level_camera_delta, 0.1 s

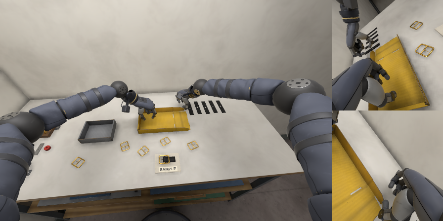R 93 536 558, 0 100 0, -49 0 87, 19, tips 17 23 107, 17 70 108, 6 44 74, -9 40 66, -21 39 60. L -95 527 455, 0 100 -1, -97 0 -25, 18, tips 15 -24 124, 15 -70 125, 6 -43 74, -10 -40 66, -21 -39 59. Base. Head 0 46. Camera 579, 0 72 69, 100 0 0

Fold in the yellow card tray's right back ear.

R500500500500500500499t500500500i500500500m500500500r500500500l500500500 L501521500500500500499t500500500i500500500m500500500r500500500l501500499 B500500500
